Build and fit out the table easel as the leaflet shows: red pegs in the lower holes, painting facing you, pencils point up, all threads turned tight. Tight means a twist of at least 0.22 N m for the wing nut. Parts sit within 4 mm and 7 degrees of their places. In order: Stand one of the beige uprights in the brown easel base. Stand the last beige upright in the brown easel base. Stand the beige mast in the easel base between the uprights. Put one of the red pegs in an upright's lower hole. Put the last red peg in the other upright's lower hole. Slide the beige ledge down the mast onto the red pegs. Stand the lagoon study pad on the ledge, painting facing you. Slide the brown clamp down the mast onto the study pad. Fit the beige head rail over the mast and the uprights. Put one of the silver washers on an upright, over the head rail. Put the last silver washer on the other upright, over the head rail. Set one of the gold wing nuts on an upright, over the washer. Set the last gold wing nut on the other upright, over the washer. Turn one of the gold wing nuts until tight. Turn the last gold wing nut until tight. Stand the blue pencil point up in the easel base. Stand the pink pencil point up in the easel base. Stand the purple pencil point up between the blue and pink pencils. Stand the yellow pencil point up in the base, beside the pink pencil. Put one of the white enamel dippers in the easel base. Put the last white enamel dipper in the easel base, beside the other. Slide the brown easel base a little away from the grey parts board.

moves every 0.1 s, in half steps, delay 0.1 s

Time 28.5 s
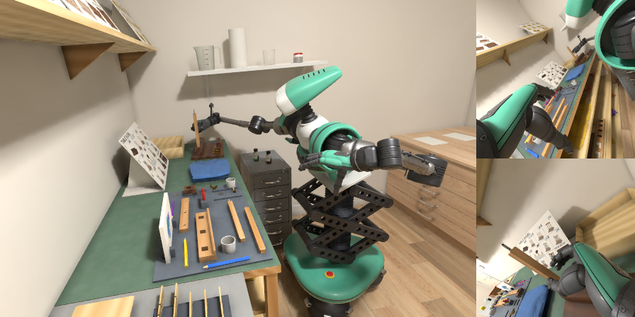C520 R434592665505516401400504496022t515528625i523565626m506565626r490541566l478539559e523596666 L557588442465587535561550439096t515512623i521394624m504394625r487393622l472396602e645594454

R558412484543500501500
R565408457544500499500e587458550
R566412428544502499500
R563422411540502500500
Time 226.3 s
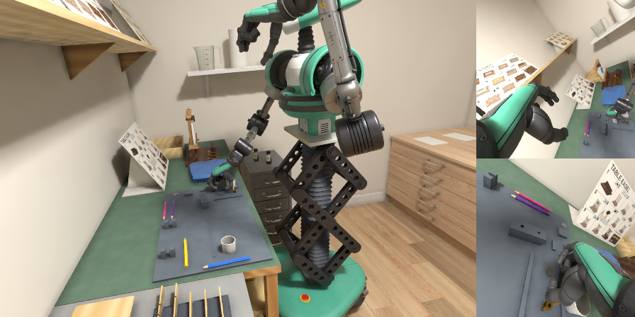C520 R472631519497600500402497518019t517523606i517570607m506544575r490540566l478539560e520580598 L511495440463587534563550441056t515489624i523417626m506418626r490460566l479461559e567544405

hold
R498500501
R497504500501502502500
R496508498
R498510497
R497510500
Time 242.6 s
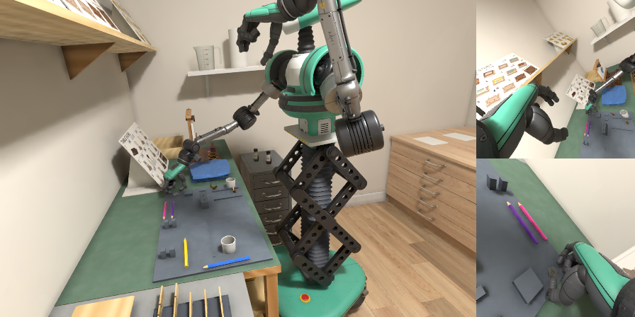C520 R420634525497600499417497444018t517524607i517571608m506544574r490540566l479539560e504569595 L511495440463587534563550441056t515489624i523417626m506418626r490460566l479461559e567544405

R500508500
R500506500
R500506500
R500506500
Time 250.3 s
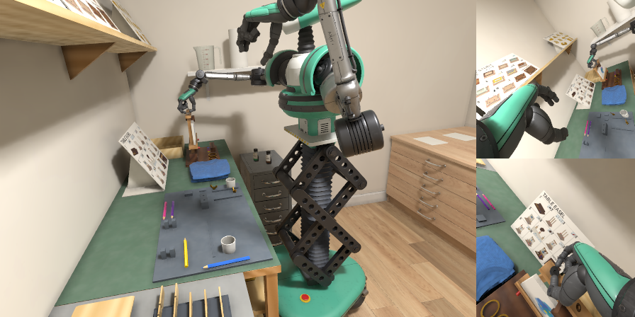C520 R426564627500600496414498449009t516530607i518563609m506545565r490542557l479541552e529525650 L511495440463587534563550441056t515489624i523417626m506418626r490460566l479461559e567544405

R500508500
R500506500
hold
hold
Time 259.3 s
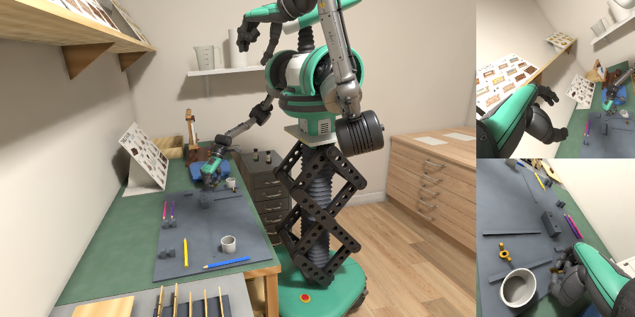C520 R462631532497600499438497422002t518534606i518557608m507544567r490540559l479539554e525571622 L511495440463587534563550441056t515489624i523417626m506418626r490460566l479461559e567544405

R500466500
R500474500
R500482500m500501498r499501499l500501499
hold
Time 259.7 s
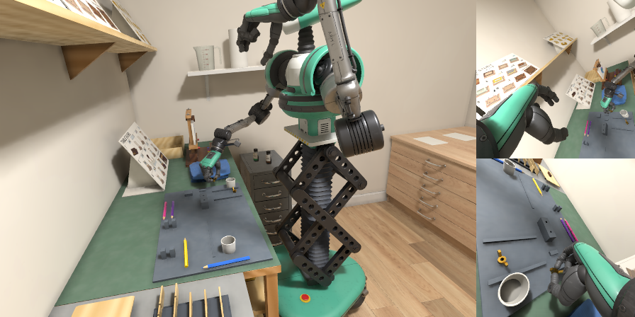C520 R462625532497600499438497422002t518534606i518557608m507544564r491541558l479540552e524570623 L511495440463587534563550441056t515489624i523417626m506418626r490460566l479461559e567544405

hold
Rm500501499r500501499l500501499
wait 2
R498484504500504500500
R496466511499508498500
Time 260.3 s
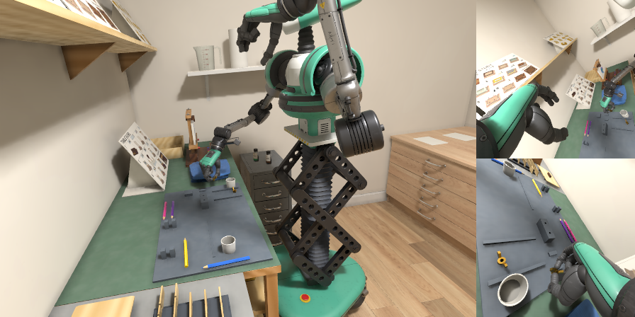C520 R462624532498600499438497422003t518534606i518557608m507545562r490542556l478542551e524569623 L511495440463587534563550441056t515489624i523417626m506418626r490460566l479461559e567544405

R492448526498518497500
R485436541495526494500
R478420561492540493500
R473408578492550493500
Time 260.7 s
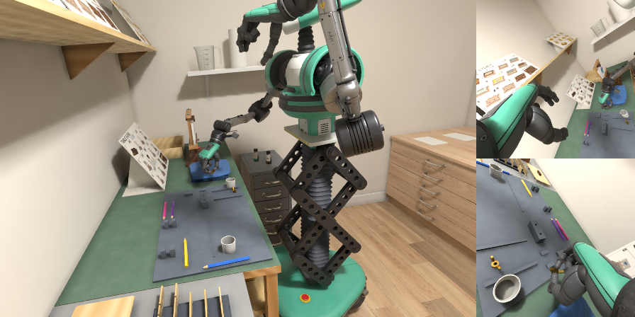C520 R461615537499600497429497430003t518534606i518557608m507545562r490542556l478542551e525567626 L511495440463587534563550441056t515489624i523417626m506418626r490460566l479461559e567544405

R471406589492554493500
R468408591492556493500
R466414595492556496500
R465418601493558498500
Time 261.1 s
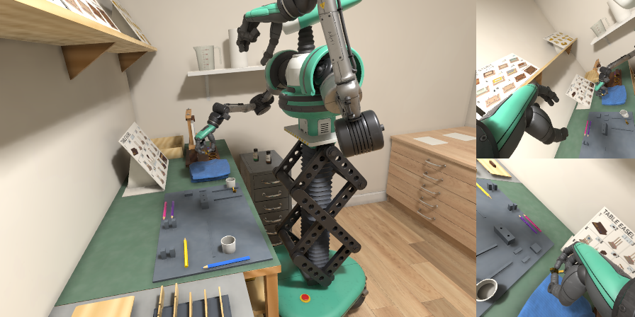C520 R455597553501600491409497459003t518534606i518557608m507545562r490542556l478542551e527559635 L511495440463587534563550441056t515489624i523417626m506418626r490460566l479461559e567544405

R465422603497558500500
R465426603500558500500
R463430607500556500500
R462432610501556502500
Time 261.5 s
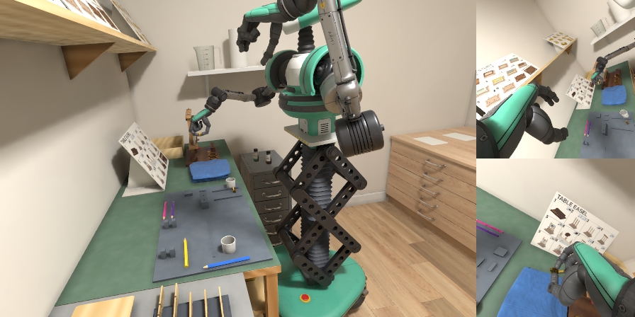C520 R447581573497599487400497498003t518534606i518557608m507545562r490542556l478542551e530550642 L511495440463587534563550441056t515489624i523417626m506418626r490460566l479461559e567544405

R461436611504556502500
R461440611507556500500e483470508
R459446615509554498500
R457452617513554498500
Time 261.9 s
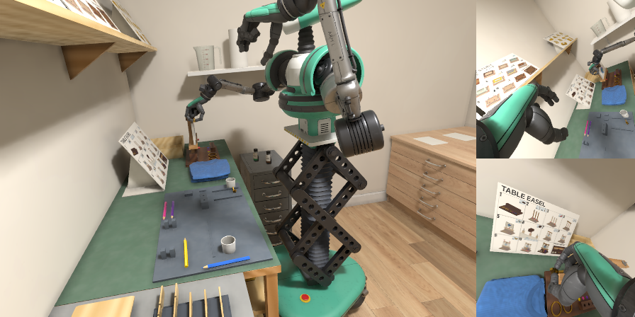C520 R439568595491599491407495536003t518534606i518557608m507545562r490542556l478542551e529543645 L511495440463587534563550441056t515489624i523417626m506418626r490460566l479461559e567544405

R459462613515552496500
R462472603515548494500
R467486587514540492500
R473494565514532492500
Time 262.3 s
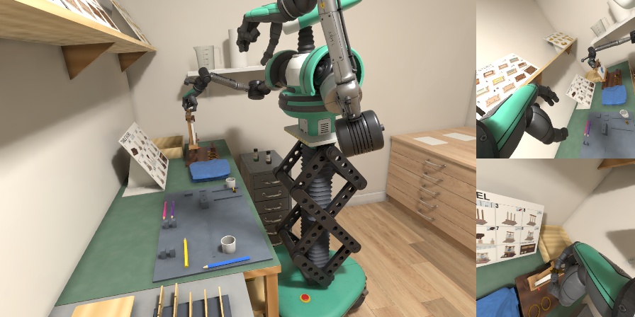C520 R431560617492600502425493566003t518534606i518557608m507545562r490542556l478542551e522541643 L511495440463587534563550441056t515489624i523417626m506418626r490460566l479461559e567544405

R483504540511524494500
R491508522508518497500
R497506510
hold
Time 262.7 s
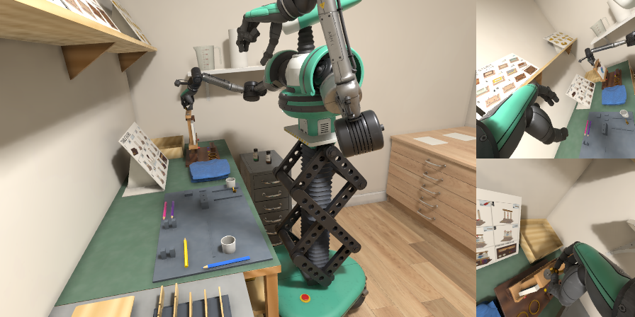C520 R427560627498599510439491578003t518534606i518557608m507545562r490542556l478542551e516542639 L511495440463587534563550441056t515489624i523417626m506418626r490460566l479461559e567544405

R500500500
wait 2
R500502500
R499508498
R499510498502500499500
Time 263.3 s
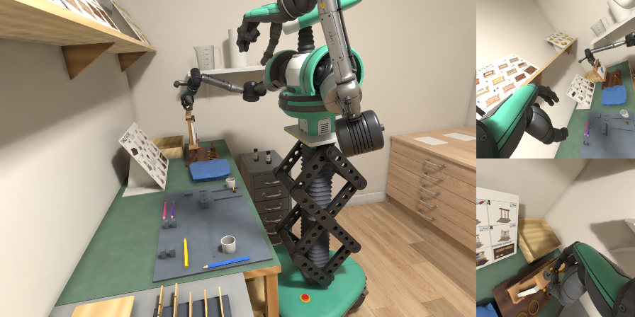C520 R427560627498599511439490578003t518534606i518557608m507545562r490542556l478542551e516542639 L511495440463587534563550441056t515489624i523417626m506418626r490460566l479461559e567544405

R499510498
R500508500503500500500
R500508500
R500506500
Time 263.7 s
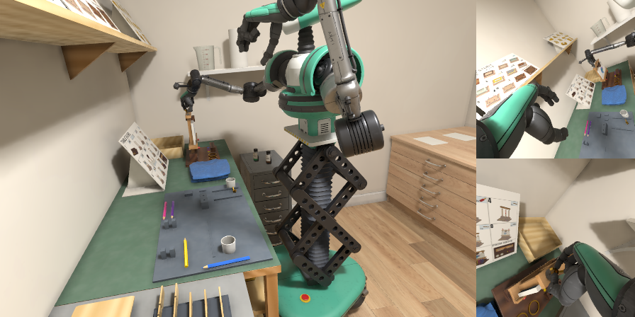C520 R427562627498599512439489578003t518534606i518557608m507545562r490542556l478542551e516543639 L511495440463587534563550441056t515489624i523417626m506418626r490460566l479461559e567544405

R500506500
R502506499
R502506499
R500504500
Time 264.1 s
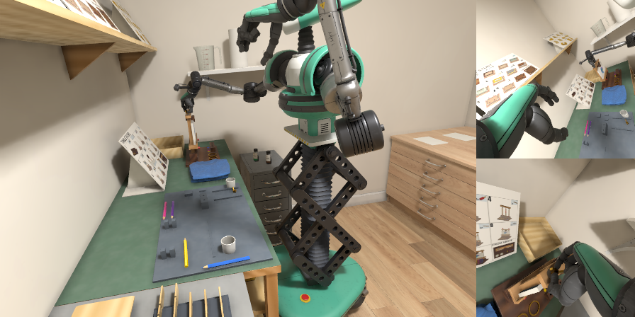C520 R427564627498599512439489578003t518534606i518557608m507545562r490542556l478542551e517543639 L511495440463587534563550441056t515489624i523417626m506418626r490460566l479461559e567544405

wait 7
Rt500503499i501496498r500501500
Rt500500499i500499500r500500499
Rt500499500i500501500r500499500
Rt500498500i500502500r500499500
Rt500497500i500502499
Rt500496501i500503500r500501500
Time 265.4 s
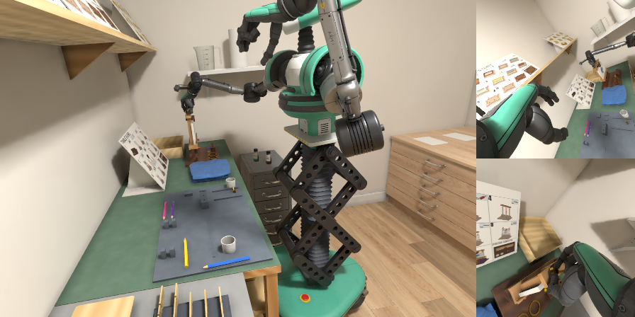C520 R427564627498599512439489578005t517532606i518559609m507545562r490541556l478542551e517543639 L511495440463587534563550441056t515489624i523417626m506418626r490460566l479461559e567544405

Rt500494501i499508499m500499504r500499502l500499503
Rt500497500i499506499m500498507r500499506
Rm500499508r500499504l501498506
Rm500500507r500500503l500499503
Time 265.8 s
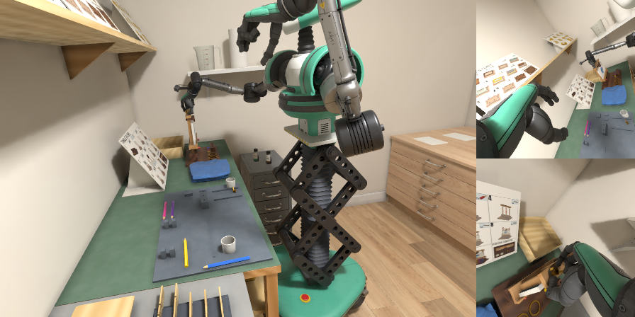C520 R427564627498599512439489578013t517527607i517566608m507544568r490540560l478541554e517543639 L511495440463587534563550441056t515489624i523417626m506418626r490460566l479461559e567544405

R499492496500496500500r500501504l500500503
R496482488500488500500m500500503l500500502
R490466477503474500500
R488452464503460500500r500500502
